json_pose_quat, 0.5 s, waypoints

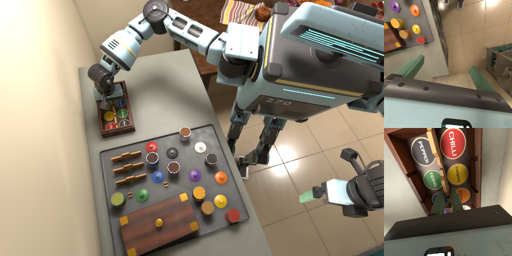R 127 -728 43, 0 0 -100, 43 -91 0, 16. L 480 20 357, 0 -1 -100, 0 100 -1, 110. Base. Camera 633 -360 946, -45 0 -89, -15 99 8
{"right": {"position": [0.127, -0.728, 0.043], "rotation": [0.001, 0.976, 0.218, 0.000], "gripper": 0.016}, "left": {"position": [0.480, 0.020, 0.357], "rotation": [0.001, -0.001, 1.000, -0.003], "gripper": 0.110}, "base": [0.000, 0.000, 0.000]}

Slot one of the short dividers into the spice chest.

{"right": {"position": [0.139, -0.721, 0.095], "rotation": [0.001, 0.984, 0.176, 0.000]}}
